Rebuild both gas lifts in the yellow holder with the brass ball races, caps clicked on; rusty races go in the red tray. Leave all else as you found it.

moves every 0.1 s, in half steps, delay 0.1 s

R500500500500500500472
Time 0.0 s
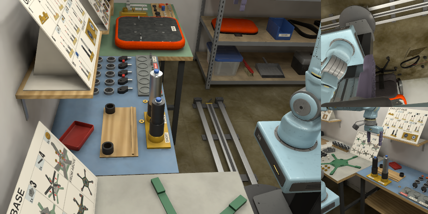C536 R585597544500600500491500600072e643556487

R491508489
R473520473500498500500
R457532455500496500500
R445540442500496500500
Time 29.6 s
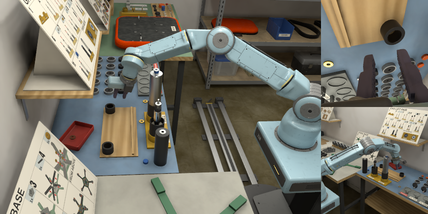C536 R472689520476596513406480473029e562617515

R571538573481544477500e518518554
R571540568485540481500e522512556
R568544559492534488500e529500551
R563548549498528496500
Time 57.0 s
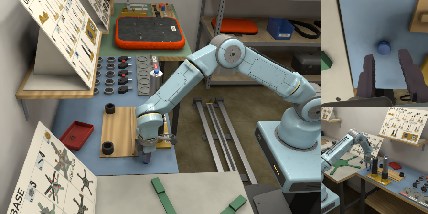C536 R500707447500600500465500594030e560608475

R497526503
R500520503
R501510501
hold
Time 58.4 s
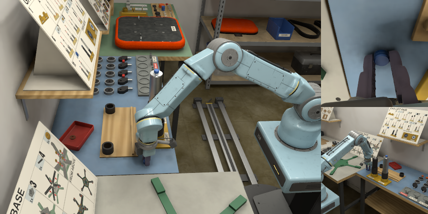C536 R500712447500600500465500594019e559611475

R499450501
R502424507
R505410515500502500500
R505404524
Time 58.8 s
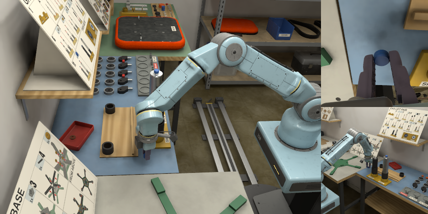C536 R500702448500600500465500594019e562605476

R506408529500502500500
R507408534500502500500
R510408536500504500500
R512410541
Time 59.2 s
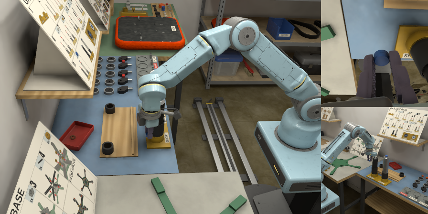C536 R502681454499600500467500594019e570593480

R514414548499502499500e537462531
R517422556499502499500e537464534
R519432566501504499500e540466531
R523450570
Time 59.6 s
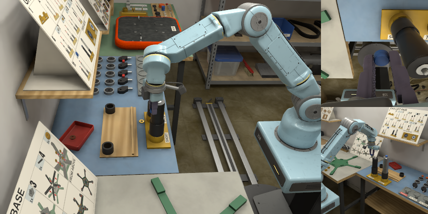C536 R505662465500600499469500595019e579584486

R522472568
R515498549
R507514525
R502514510
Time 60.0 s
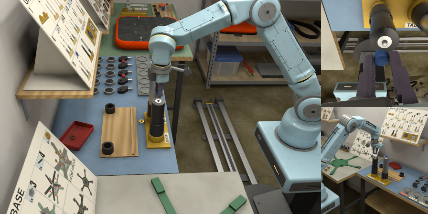C536 R509655479500600500470500596019e585579492

hold
hold
hold
hold
R500512500
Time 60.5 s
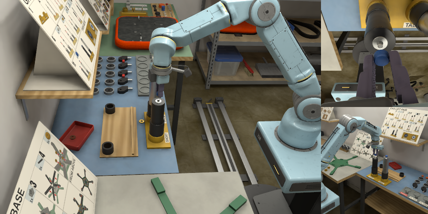C536 R509657480500600500470500596019e585579493

R499522499
R499526499
R500526500
R501524501
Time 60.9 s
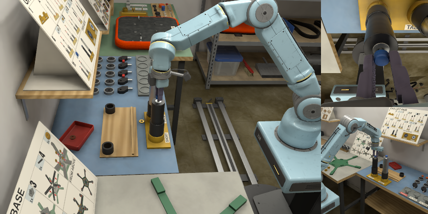C536 R509662480500600500470500595019e584580493

R500522500
R500516500
R500514500
R500508500
R500502500
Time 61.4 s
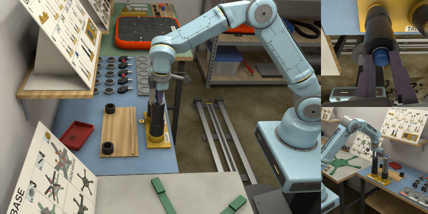C536 R509664480500600501470499596019e583581493

R500498500
R500496500
R500494500
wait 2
R500494500499502501511
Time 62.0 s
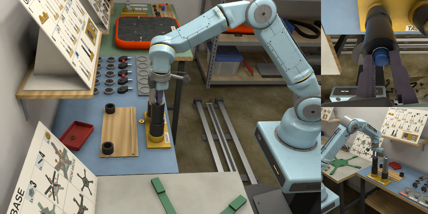C536 R509664480500600500470500596019e583581493

hold
R501496501500500500500
hold
R500490500
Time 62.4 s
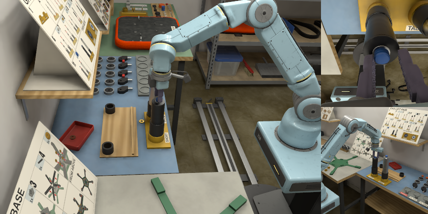C536 R509663480500600500471500596030e584581493

R501466496
R500448503
R502440518
R499442545
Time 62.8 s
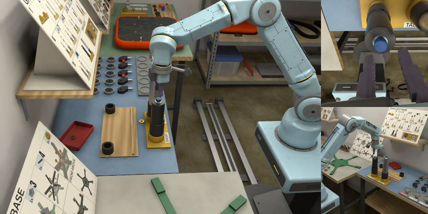C536 R509655480500600500471500596030e586579492

R496448567
R494460581
R494470589
R494484584
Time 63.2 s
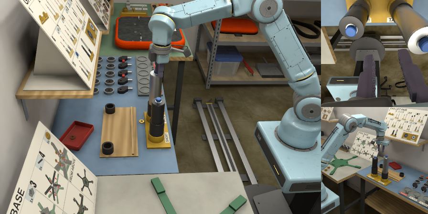C536 R509644496500600500471500596030e589577497

R495496571
R498508547
R500520521
R499520504
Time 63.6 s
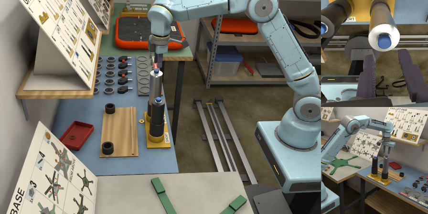C536 R508644509500600500471500596030e588579503

R500510500
hold
hold
hold
R496512499
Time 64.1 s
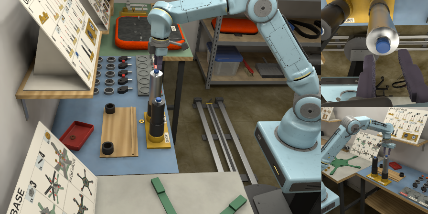C536 R508646509500600500471500596030e588580503

R492524500
R493526502
R499520504
R500510503
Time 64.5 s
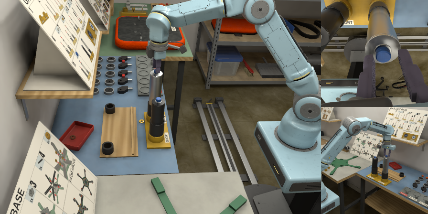C536 R507650509500600500471500596030e586581504

hold
hold
hold
R500500500500500500470
hold
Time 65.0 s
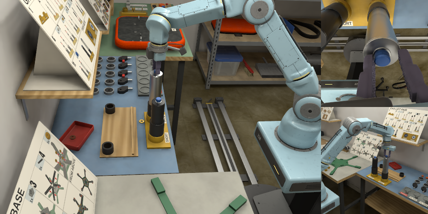C536 R507651510500600500471500596030e586581504

hold
hold
hold
hold
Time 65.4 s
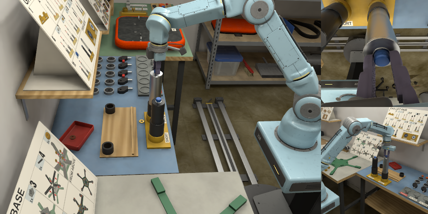C536 R507651510500600500471500596019e586581504

hold
R498500511e499504513
R493500523
R493500526
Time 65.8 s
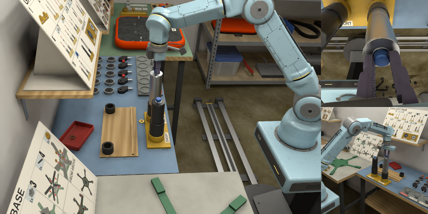C536 R507651510500600500471500596019e586582505

R495498517
R498490511
R496482510
R498476509
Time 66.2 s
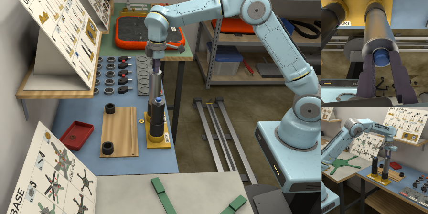C536 R506651513501600498471502596019e585583507

R497482506
R502490491
R505490483
R508492480
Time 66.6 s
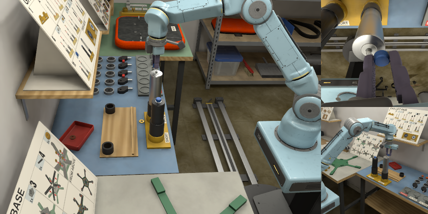C536 R505647514500600500471500596019e586582506

R506498481
R504500487
hold
hold
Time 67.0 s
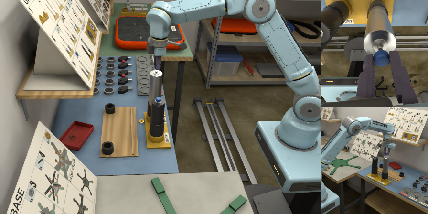C536 R507646510500600500471500596019e587581504

hold
R503488506
R508480515
R520496537
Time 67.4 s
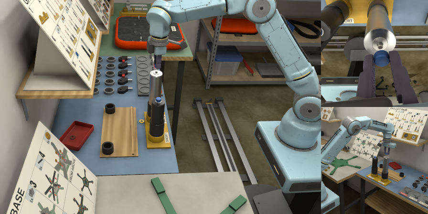C536 R507644510500600500471500596019e587580504

R530522557500498500500
R535548562
R535566556500498500500
R528580553
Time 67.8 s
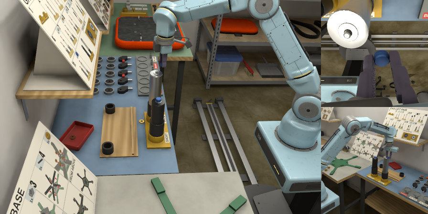C536 R514651522500600500470500595019e591579509

R519588547500496500500
R512594541
R505596537501498501500
R497596536501498501500
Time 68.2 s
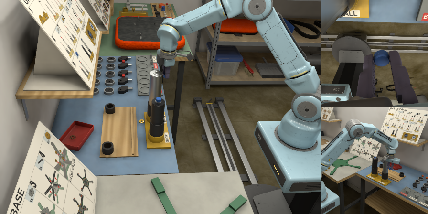C536 R517668531500600499468501595019e590583516

R492596533500496500500e469552540
R489596530
R486596528
R487596520
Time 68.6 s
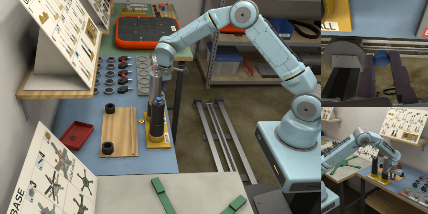C536 R516693539500600500466501594019e583594524

R491590516
R496572510
R497552503
R497526500501498501500
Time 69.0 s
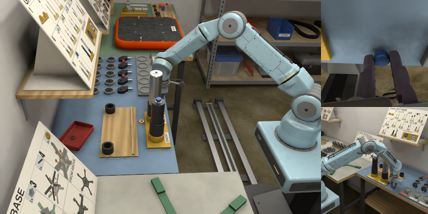C536 R514711542500600500466500594019e575606529

R500508500
R500500500500500500500
hold
R500500500500500500511
hold
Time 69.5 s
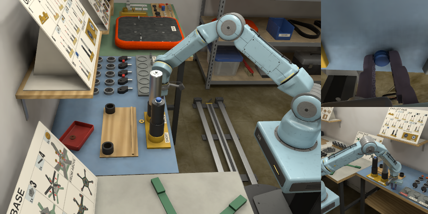C536 R514712542500600500465500594019e574608529

hold
hold
R501496499
R503474497
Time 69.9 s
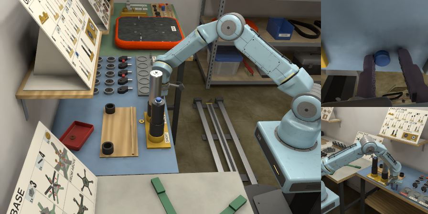C536 R514712542500600500465500594030e574608529

R504446493
R506420487
R508404480499500499532
R510398477
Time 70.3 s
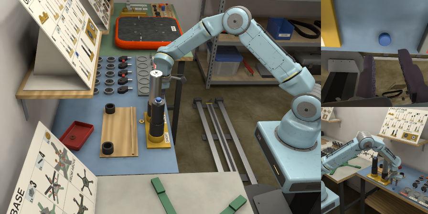C536 R515699540499600500465500594030e578601526

R510398474500502500500
R510398471
R508398467500502500500e538450473
R507402463499504499500
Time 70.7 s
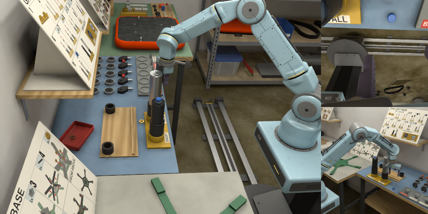C536 R517676534499600500466500594062e586588520

R505406459
R499408448500502500500
R492416441500504500500
R478430432
